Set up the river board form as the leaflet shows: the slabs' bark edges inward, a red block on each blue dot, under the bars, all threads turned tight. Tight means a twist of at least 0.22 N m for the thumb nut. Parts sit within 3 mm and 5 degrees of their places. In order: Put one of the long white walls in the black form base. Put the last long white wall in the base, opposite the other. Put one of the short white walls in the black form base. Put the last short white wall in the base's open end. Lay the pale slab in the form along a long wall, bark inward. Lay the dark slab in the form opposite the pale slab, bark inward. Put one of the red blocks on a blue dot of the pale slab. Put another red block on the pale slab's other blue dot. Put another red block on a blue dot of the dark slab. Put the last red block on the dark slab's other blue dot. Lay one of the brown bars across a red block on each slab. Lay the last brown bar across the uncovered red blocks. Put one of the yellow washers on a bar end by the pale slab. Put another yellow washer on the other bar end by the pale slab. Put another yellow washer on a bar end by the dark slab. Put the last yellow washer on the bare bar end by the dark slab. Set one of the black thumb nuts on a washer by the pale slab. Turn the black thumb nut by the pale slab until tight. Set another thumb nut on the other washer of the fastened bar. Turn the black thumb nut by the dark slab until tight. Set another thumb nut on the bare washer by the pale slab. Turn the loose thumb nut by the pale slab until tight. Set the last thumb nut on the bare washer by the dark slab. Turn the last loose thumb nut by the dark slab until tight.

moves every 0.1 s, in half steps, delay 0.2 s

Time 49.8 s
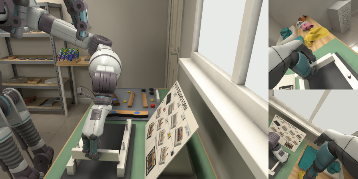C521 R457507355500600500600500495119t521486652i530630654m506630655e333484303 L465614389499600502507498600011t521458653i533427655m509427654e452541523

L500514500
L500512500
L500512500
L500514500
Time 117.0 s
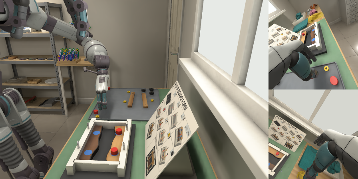C521 R457506355500600501600500495119t521486652i530630654m506630655e333484303 L451619500501600500475500597032t521468653i534416655m509416655e399535625

L479518543500494500500
L488512525
L495504508
hold
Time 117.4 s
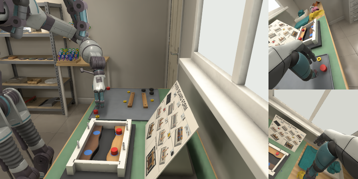C521 R457506355500600500600500495119t521486652i530630654m506630655e333484303 L446622510501600499470501595032t521468653i534416655m509416655e391532631

hold
L482512495502492502500t500501500i500499500m500499500
L467526492502486502500t500503500i500497500m500497500
L469536492502486500500
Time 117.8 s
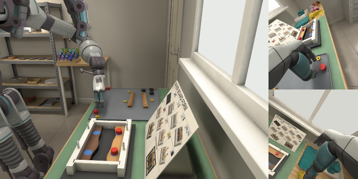C521 R457507355500600500600500495119t521486652i530630654m506630655e333484303 L444624509499600500467500594033t521469653i534415655m509415655e391532631

L484538495
L494534498
L498526500
L500514500
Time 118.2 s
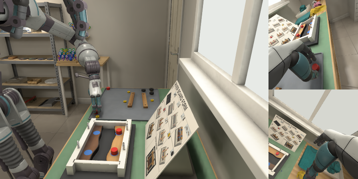C521 R456506355500600500600500495119t521486652i530630654m506630655e333484303 L440631508500600501462499593038t521471653i534413655m509413655e388537630

L500506500500498500500
L500500500
L498500500500500500500t501497500i500503500m500502500e506494500
Lt501493500i500506500m500505500
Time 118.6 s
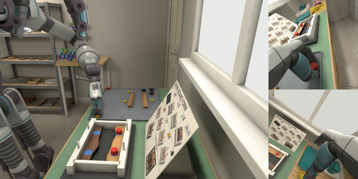C521 R457506355500600500600500495119t521486652i530630654m506630655e333484303 L440632508500600501462499592038t521471653i534413655m509413655e388538629

Li500506500m500505500
Lt500495500i500506500m500505500
Lt500496500i500506500m500505500
Lt500496500i500506500m500505500
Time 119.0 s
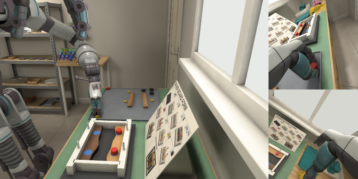C521 R457507355500600500600500495119t521486652i530630654m506630655e333484303 L440632508500600501462499592024t522464653i534420655m509419655e389538629

Lt499500500i500502500m500505500
Lt500497499i499503499m500501499
Lt501491497i499505498m500503498
Lt501487497i499506498m500503498
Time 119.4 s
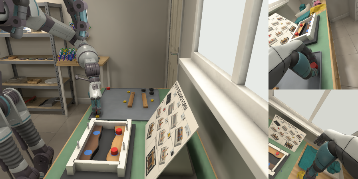C521 R457506355500600500600500495119t521486652i530630654m506630655e333484303 L440632508500600501462499592021t521464654i534423655m509422655e389538629

Lt501489497
Lm500504498
Li499506498
Lt501489497
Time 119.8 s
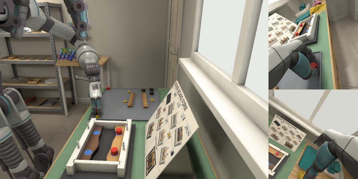C521 R457506355500600500600500495119t521486652i530630654m506630655e333484303 L440632508500600501462499592019t521462653i534423655m509422654e389538629

hold
L500496498
L500484496
L503472488500502500500
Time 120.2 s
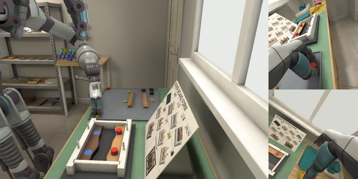C521 R457506355500600500600500495119t521486652i530630654m506630655e333484303 L440632508500600501462499592019t521462653i534423655m509422654e389538629

L504464468500504500500
L506460444500508500500
L509458424500510500500
L512456411500512500500
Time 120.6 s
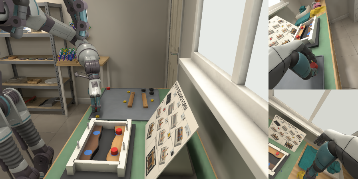C521 R456506355500600500600500495119t521486652i530630654m506630655e333484303 L441624499500600500466499594019t521462653i534423655m509422654e393538627

L513456405500512500500
L511454403500512500500
L511456401500512500500e577520429
L513458401500514500500
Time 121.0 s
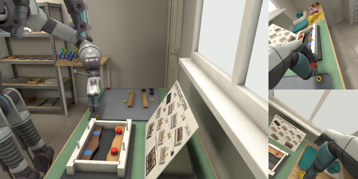C521 R457506355499600500600501495119t521486652i530630654m506630655e333484303 L444615479500600501474499597019t521462653i534423655m509422654e407545615

L513460401500514500500t502489498
L511462399498514500500
L511466397498512500500
L511472397498512500500
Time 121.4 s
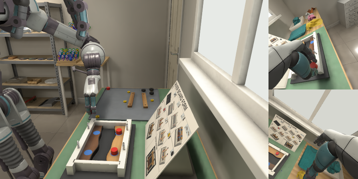C521 R457506355499600500600501495119t521486652i530630654m506630655e333484303 L446607460500600501483499599019t521462653i534423655m509422654e423548598

L511488397500514500500
L514502395500514500500e551510399
L512516395498514500500t502489497i499507498m500505499e543510399
L513520397498514500500t503487496i499508498
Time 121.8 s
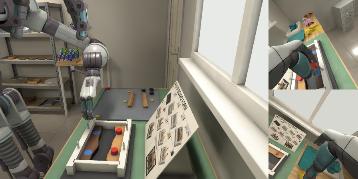C521 R457506355499600500600501495119t521486652i530630654m506630655e333484303 L449605438499600501493499600019t521462653i534423655m509422654e435551576

L511524403498512500500t503486496m499506498
L510524411498512498500t502486496
L507530428498510498500i498509497
L506532446498506498500
